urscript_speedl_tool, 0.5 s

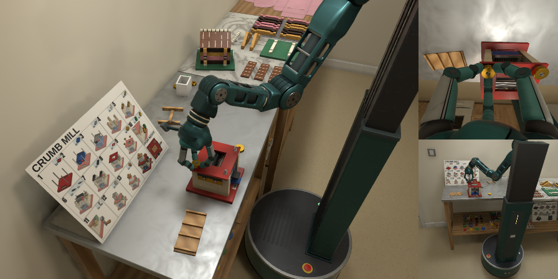R -42 707 641, 0 100 0, 75 0 66, 21, tips 0 -19 152, 16 9 152, -16 9 152. Base. Camera 1700, 0 69 72, 100 0 0

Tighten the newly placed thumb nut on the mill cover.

speedl(in_tool([0.000, 0.000, 0.000, 0.00, 0.00, -0.01]), a=5)
rq_move(244)
set_thumb([0.000, -0.013, 0.006])
set_index([0.014, 0.007, 0.009])
set_middle([-0.014, 0.009, 0.008])
set_base([0.000, 0.000, 0.000])
